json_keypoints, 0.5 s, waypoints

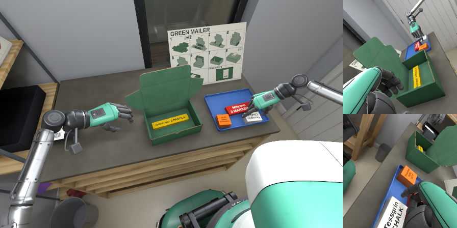R 402 -352 48, 0 0 -100, 25 97 0, 61, tips 14 -5 125, 15 99 125, 6 44 74, -10 40 66, -21 39 60. L 515 231 153, 6 -34 -94, -17 92 -34, 43, tips 15 -18 124, 21 -76 125, 4 -76 125, -12 -76 121, -27 -78 110. Base. Camera 175 176 679, 51 -21 -84, -38 -93 1
{"right": {"points": [402.9, -352.6, 167.9, 392.5, -391.5, 47.8, 412.5, -312.8, 48.0], "thumb": [14.5, -4.8, 124.5], "index": [14.6, 99.0, 125.4], "middle": [6.2, 44.0, 74.0], "ring": [-9.8, 40.0, 66.2], "little": [-21.1, 39.4, 59.6]}, "left": {"points": [507.8, 271.7, 265.9, 510.1, 260.1, 142.4, 520.6, 202.2, 164.0], "thumb": [14.9, -18.0, 124.1], "index": [21.3, -75.7, 125.0], "middle": [4.2, -75.6, 125.2], "ring": [-12.2, -75.8, 121.4], "little": [-27.1, -78.4, 109.6]}, "base": [0.0, 0.0, 0.000]}

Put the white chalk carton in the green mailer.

{"right": {"points": [402.3, -352.6, 145.5, 392.4, -391.7, 25.4, 412.1, -312.9, 25.6], "thumb": [14.5, -4.7, 124.5], "middle": [6.2, 44.1, 73.4], "little": [-20.8, 39.5, 59.0]}, "left": {"points": [507.5, 272.0, 266.0, 509.8, 260.6, 142.5, 520.4, 202.2, 164.2], "thumb": [14.7, -18.8, 124.2], "middle": [4.1, -76.1, 124.9], "ring": [-12.1, -76.4, 121.5], "little": [-27.2, -77.7, 109.6]}}
